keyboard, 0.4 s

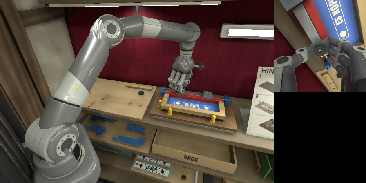R 223 480 779, -2 100 -2, -75 -3 -66, 43, tips 0 -35 176, 30 32 178, 0 32 178, -30 32 178. Camera 582, -3 54 84, 100 5 0

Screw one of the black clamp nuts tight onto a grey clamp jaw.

> r1 q47 ring 0 1 0
